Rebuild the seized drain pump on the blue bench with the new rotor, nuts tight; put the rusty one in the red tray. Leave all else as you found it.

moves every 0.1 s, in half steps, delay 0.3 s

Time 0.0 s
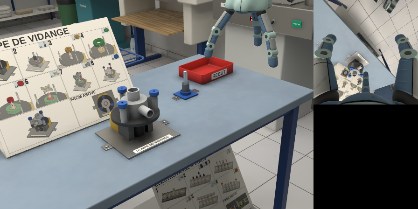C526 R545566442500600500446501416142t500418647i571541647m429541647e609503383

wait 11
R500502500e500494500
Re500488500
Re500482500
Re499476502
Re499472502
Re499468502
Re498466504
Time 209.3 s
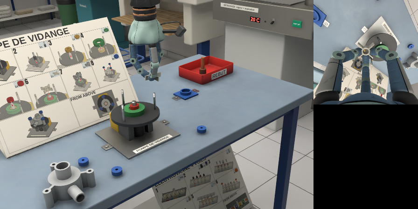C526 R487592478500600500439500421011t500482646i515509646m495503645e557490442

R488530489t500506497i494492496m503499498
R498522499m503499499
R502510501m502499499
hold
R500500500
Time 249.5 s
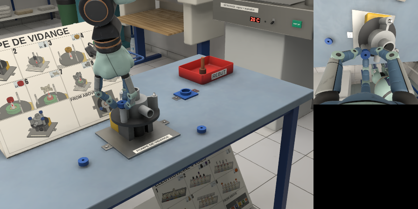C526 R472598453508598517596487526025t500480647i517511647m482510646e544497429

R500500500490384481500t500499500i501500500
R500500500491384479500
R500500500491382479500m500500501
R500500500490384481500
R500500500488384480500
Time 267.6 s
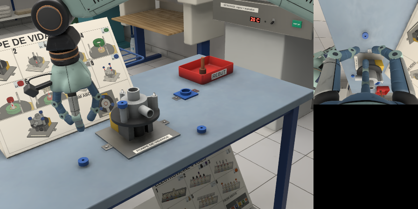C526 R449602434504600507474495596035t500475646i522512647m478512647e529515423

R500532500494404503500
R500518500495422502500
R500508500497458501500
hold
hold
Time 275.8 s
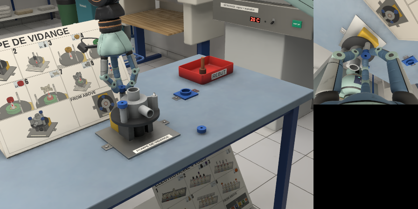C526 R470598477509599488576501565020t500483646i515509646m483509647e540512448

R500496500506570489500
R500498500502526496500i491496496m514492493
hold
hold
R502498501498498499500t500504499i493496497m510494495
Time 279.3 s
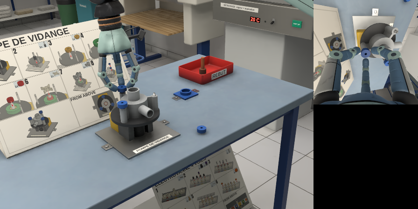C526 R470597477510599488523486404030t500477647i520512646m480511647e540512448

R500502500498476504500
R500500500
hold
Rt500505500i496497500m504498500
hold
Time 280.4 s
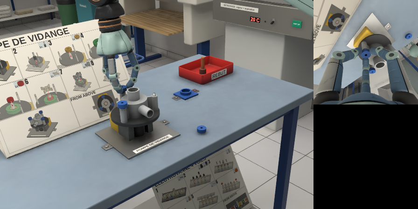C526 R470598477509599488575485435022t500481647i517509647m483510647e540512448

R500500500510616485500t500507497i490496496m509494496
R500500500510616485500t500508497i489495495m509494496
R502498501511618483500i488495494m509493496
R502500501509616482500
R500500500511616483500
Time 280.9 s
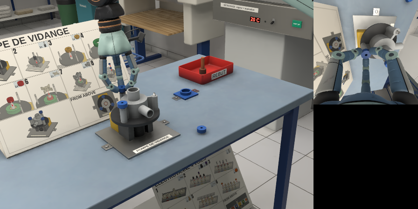C526 R470598477509599488503488401020t500482646i517509646m485509646e540512448

R500500500511616483500t500509496
R500500500511618483500
R500500500510616485500
R500500500511618483500
R500500500511618483500i487496494m507495497
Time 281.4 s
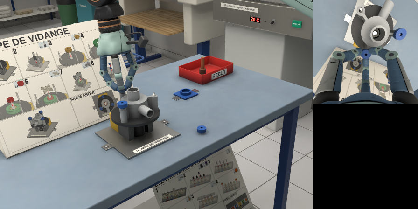C526 R470598477510599487412503452020t500482647i517508646m485508646e539513448

R500500500511616483500
R500500500511618483500
R500500500511618483500
R500500500510616485500
R500500500510616485500i490496496m509496496
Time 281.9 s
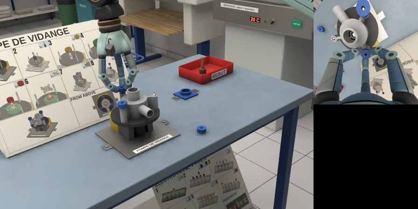C526 R470598477510599487418516556020t500481647i516508646m485508646e539513448

R500500500511616483500
R500500500511618483500
R500500500511616483500
R500500500511618483500m511496495
R500500500511616483500
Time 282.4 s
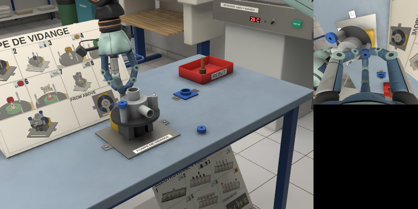C526 R470598477510599487515512598020t500481647i515508645m484508646e539513448

R500500500512618481500
R499502502512616481500
R499502502511610483500
R502502501506570489500
hold
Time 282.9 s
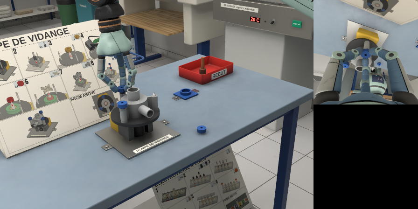C526 R470598477510599487595494532020t500482646i515509646m484509647e539513448

hold
hold
R502500501500498500500t500504498i495497498m506497497
R502500501500496500500t500501500i499500500m500500501
R502500501500494500500t500498500i502501500m498501500
R502500501499484502500t500496500i503502500m497502500
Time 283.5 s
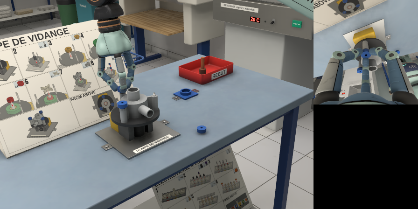C526 R470598477511598486597487479020t500483646i515509646m484509647e539514448

R500496500494446508500
R500492500488406514500
R500494500487388516500
R500498500489384517500t500499500i501500500m500501499
R500500500488384519500
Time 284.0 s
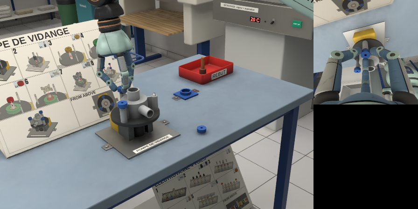C526 R470598477511598486599489499027t500479646i518511646m480511647e539514448

R500500500486384518500
R500500500487386516500t500499501
R500500500487384516500i501500500
R500500500487382516500
R500500500486382518500
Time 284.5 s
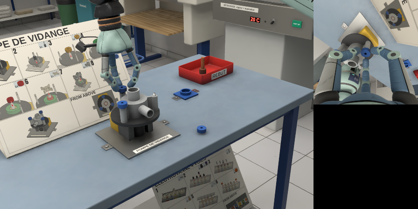C526 R470597477510598486549507587029t500478646i519511646m480512646e539513449

R498500499486384518500
R500500500488384519500
R500500500489386517500
R500500500487386516500
R500500500487384516500
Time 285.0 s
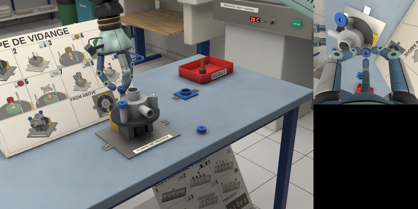C526 R470597477511598485444518581030t500477647i520511646m480512646e539514449

R500500500486384518500
R500500500488382519500
R500502500489384517500
R500500500487384516500
R500500500487384516500
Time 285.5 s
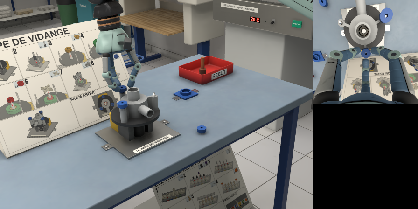C526 R470597477511598485401509486030t500477647i520511646m480512646e539514449

R500500500488384519500
R500500500488384519500
R500502500489386517500
R500504500487384516500
R500504500487384516500
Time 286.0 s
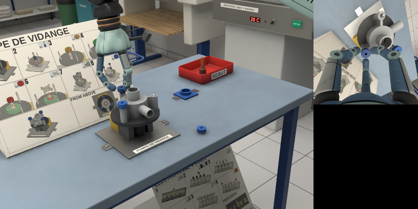C526 R470597477511598486467490406030t500477647i520511646m480512646e539514448

R500506500489392517500
R500504500492432511500
R500502500498476504500
R500500500500496500500
hold
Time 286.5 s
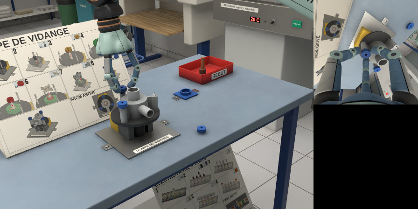C526 R470598477511598486567482428030t500477647i520511646m480512646e539514448

hold
Rt500506499i496498500m504497500
hold
R500500500500504500500t500505500
R500500500501514498500i496498500
R500500500506552492500t500502499i496498498m504498498
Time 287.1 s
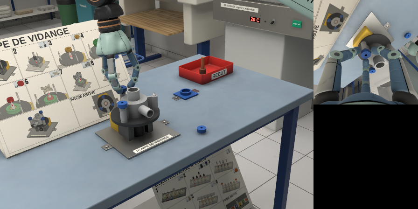C526 R470598477511598486575483436028t500478647i520511646m481511646e539514449

R500502500510594485500t500505497i492496496m508495496
R500502500511612483500t500508496i489495494m511492494
R500500500512618481500
R500500500512616481500m509493496
R500500500514616482500m508493496
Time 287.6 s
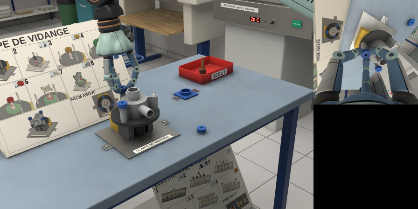C526 R470598477511598486545482412022t500482646i517509646m484510646e539514449

R500500500514616482500
R500500500512616481500
R501500503512618481500
R502500501512616481500
R502500501512618481500m505493497
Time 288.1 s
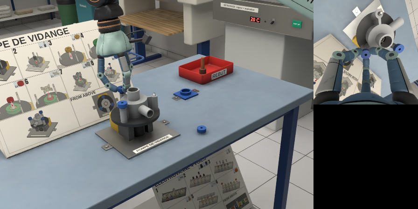C526 R470598477511598486441495419020t500482646i517509646m485510645e539514448

R500500500512618481500
R500500500512616481500
R502500501512616481500
R502500501512618481500t500510495m506494498
R500500500512618481500
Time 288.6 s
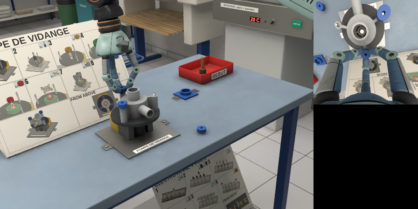C526 R470599477511598485402514516020t500481647i516508646m485509645e539515449

R500500500512616481500
R500500500513616480500i492496497
R502502501513618480500
R503502499514618482500
R501500498514616482500m508493495
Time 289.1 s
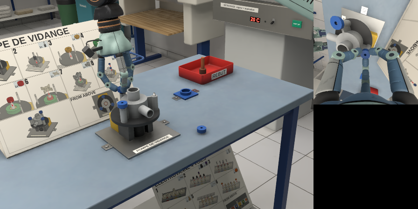C526 R470598477511598485472518594020t500481647i515508645m484509646e539515449

R500502500512616481500
R500502500512618481500
R500502500513616480500
R501502498513614480500t500508496i494495497
R501502498512608481500
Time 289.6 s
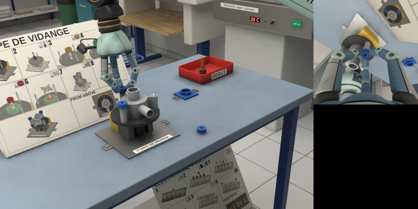C526 R470599477511598485573502568020t500482646i515509645m483509647e539515449

R500502500507568490500
R500502500502524496500
hold
hold
R500502500500498500500t500506498i495496498m507494496
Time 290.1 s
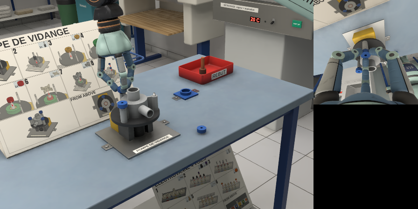C526 R470599477511598485597486481020t500483645i515509645m483509647e539515449

R500500500500496500500t500502500i498499500m502498499
R500500500500494500500t500499500i501500500m499501500
R500500500499486502500t500498500i502501500m498501500
R500496500494448508500
R500492500488406514500
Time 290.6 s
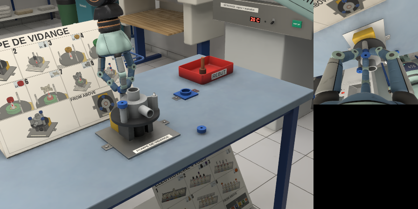C526 R470598477512598485597486481021t500482646i516509646m483509647e538515449

R500494500486386518500
R501498498485384519500
R500500500485384519500m499501500
R500500500486386518500t500499500
R500500500486384518500i501500500
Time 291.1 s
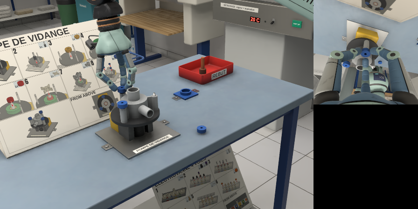C526 R470597477512598485587497549025t500480646i518510646m481510647e539515449

R500500500485384519500t500498501
R500500500485384519500i501501501
R500500500488384519500t500498501i501501501
R500500500488386519500
R500500500486382518500
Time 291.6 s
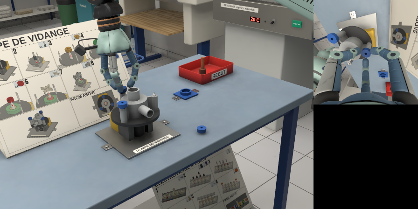C526 R470597477512598484496516599027t500479646i518510646m480511647e539515449

R500500500486384518500i501500500
R500500500486384518500
R500500500486386518500
R500500500486386518500
R500500500486386518500
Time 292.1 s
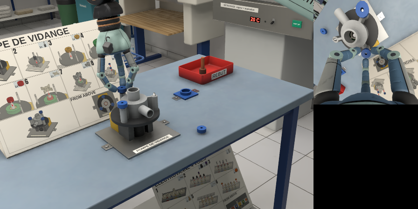C526 R470597477512598485410517539029t500477647i520511647m480511647e539515449

R500500500486384518500
R500500500485384519500
R500500500485384519500
R500500500488386519500
R498500499488384519500
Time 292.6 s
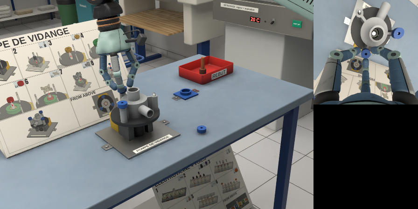C526 R470597477512598485423500437029t500477647i520511647m480511647e538515449

R500502500488384519500
R500504500486384518500
R500504500486386518500
R500506500486392518500
R500504500492432511500
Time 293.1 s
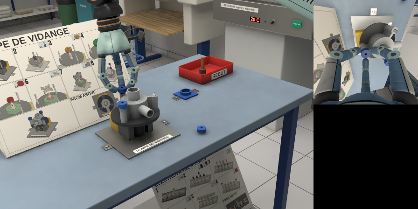C526 R470598477512598485520483404029t500477647i520511647m480511647e538515449

hold
hold
hold
Rt500505500i495498500m505498500
hold
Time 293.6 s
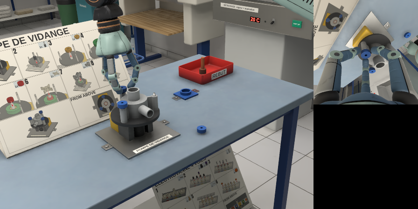C526 R470599477512598485574481436029t500477647i520511647m480511647e538515449

R500500500500504500500t500505500i495498500m505497500
R500500500501514498500t500500499i495497500m501499500
R500502500506552492500t500503499i496498498m504497498
R500502500512592486500t500507497i492496496m508495496
R500500500514612482500t500509497i490496494m511492494
R500500500513616480500i488495494m511492494
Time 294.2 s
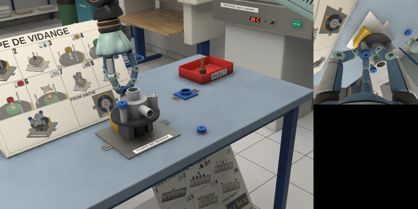C526 R470599477512598485567481429022t500480647i516509648m483510648e538515449

R500500500513616480500i488496494
R500500500513618480500t500508496
R500500500514618482500i487497494
R500500500514616482500m509492495
R500500500513616480500
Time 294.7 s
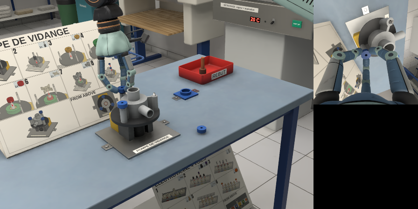C526 R470599477512598485470489405020t500482646i517507647m485510646e538515449

R499500502513616480500
R500500500513616480500
R500500500513616480500i486499494m507492497
R500500500513616480500
R500500500515616481500
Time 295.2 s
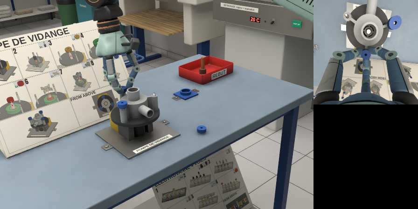C526 R470599477512598485402509483020t500482647i517507647m486509645e538516449

R502500501515616481500
R501502503513618480500
R501502503513618480500m510492495
R502502501513616480500
R502502501515618481500i490499496
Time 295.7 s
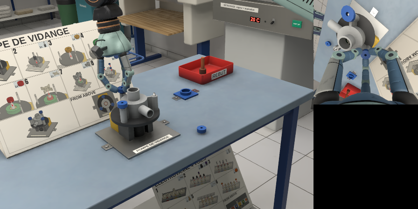C526 R470599477512598485443520579020t500482646i515508646m484509647e538516449

R504502502515616481500
R504502500512614481500i491499497m512492494
R503502499513616480500
R503502499513616480500
R503502499515616481500
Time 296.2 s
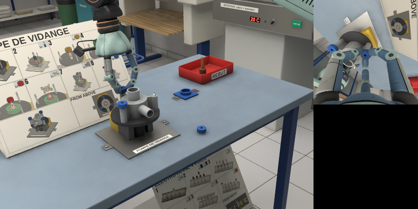C526 R470599477512598484547508588019t500482646i514508645m483509647e538516449

R503502499513616480500m513491492
R503502499513606480500
R501502498507568486500
R501502498503524495500
hold
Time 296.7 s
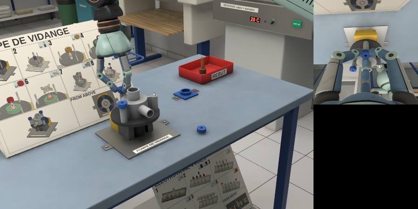C526 R470599477512598484599488499019t500483645i514509645m483510648e538516449

hold
R501502498498496499500t500504499i492498497m509493495
Rt500501499i497499499m503497498
R502500496497494501500t500499500i501500500m499501500
R502498496496484503500t500497500i503502500m497501500
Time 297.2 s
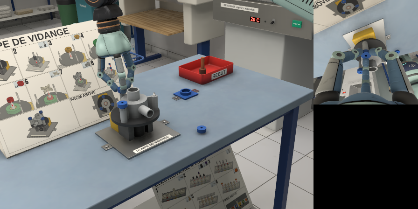C526 R470599477512598485597485479019t500484645i514509646m483510647e538516449

R501496498494446508500t500497500m498502500
R501494498490408515500
R501496498486390518500m499501500
R500498500485386519500i501500500m499500499
R499500502485386519500t500499501i501500500
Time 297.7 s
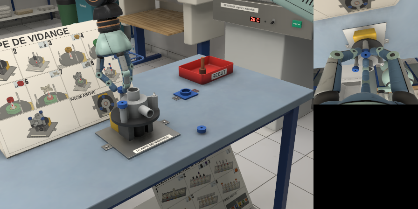C526 R470598477512598484599489508026t500480645i517511646m480511648e538516449

R499500502485384519500i501500500
R500500500485386519500t500498501i502500501
R500500500485384519500
R500500500485384519500
R500500500485386519500m501500500
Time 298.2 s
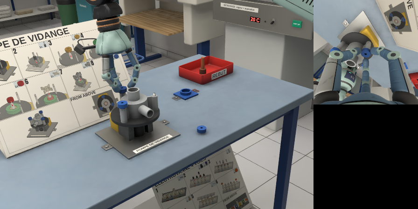C526 R470598477512598484540510591028t500479646i518511646m480512647e538516449

R500500500485386519500
R500500500485384519500
R500500500485384519500
R500500500485384519500
R500500500485384519500
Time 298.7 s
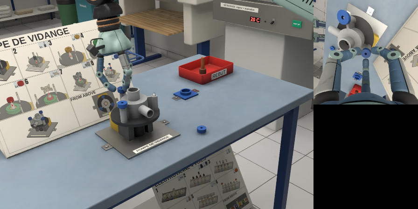C526 R470598477512598484437520575029t500478646i520511647m480512647e538516449

R500500500485386519500
R500500500485384519500
R500502500487386520500
R500502500487384520500
R500500500485384519500
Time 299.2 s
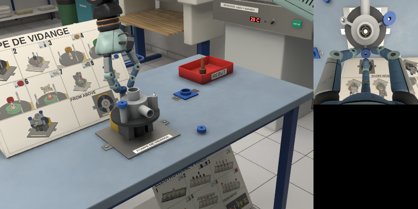C526 R470598477513598483403508477029t500478646i520511647m480512647e538516449

R500500500486386518500
R500504500488386519500
R501506498485384519500
R501506498486392518500
R500504500492432511500
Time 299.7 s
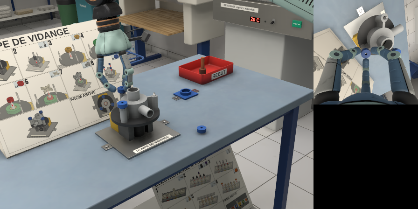C526 R470598477513598484476488404029t500478646i520511647m480512647e538516449

R500502500497476505500
R500500500
hold
Rt500504501i495497500m504497500
hold
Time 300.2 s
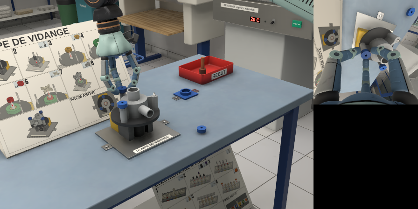C526 R470599477513598484538481409029t500478646i520511647m480512647e538516449

R500500500498502499500t500505500i495497500m504497500
R500500500499506497500i499500500m505497500
R500500500502514496500t500506497i493496496m506497497
R500500500506550492500t500514494i483490490m516491491
R500500500512588486500t500516492i479488487m519488488
R500500500514606482500t500516492i478489487m519488488
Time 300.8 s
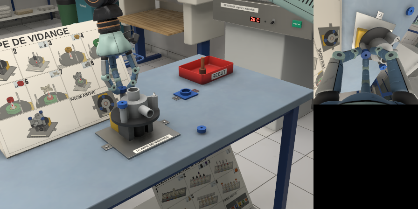C526 R470599477513598483536480409022t500481647i517510648m483510647e538517449

R500500500513610480500t500518491i475488485m521486486
R500500500513610480500t500520489i473487482m522485484
R500498500515610481500i472486482m522484484
R502498501515610481500i471487481
R502498501513608480500t500521488
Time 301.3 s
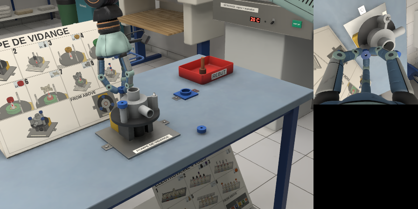C526 R470599477513598484460490409019t500483646i517508647m486510646e538517449

R502498501513610480500m519483486
R502498501515612481500
R503498499515610481500
R503498499513610480500
R500498500512610481500i473488483m518482487
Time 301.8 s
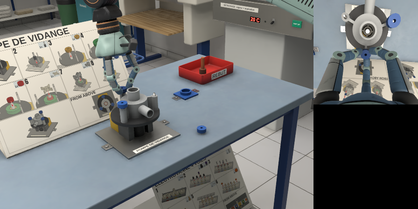C526 R470599477513598483401511487018t500482647i516508646m488510644e538517449

R501498498516610483500
R504498497523612492500
R505500496529608502500
R505500496522586505500t501523487i475489486m520483486
R502500496512562502500
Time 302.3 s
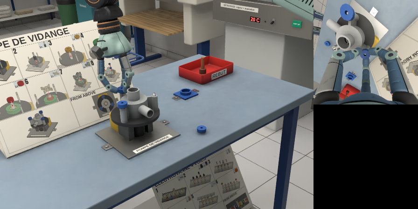C526 R470599477511598484441519579018t500481647i515507645m487509645e538516449

R500500500505550498500i474489484m519480485
R498502499501544498500
R498502499501534498500t501522488i472491484m517478485
R498502499501524498500
R498502499501518498500t501522488i472492484m516476485
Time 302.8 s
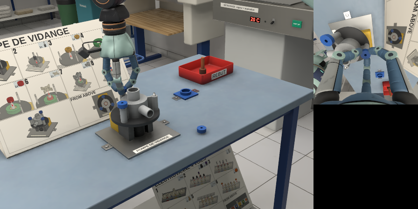C526 R470599477503600496509504600018t500482646i516506646m488511645e543506445

R500502500500516500500
R500502500500516500500
R500500500500496500500t501522488i472493484m515475484
hold
Rt501522488i471493484m515474484
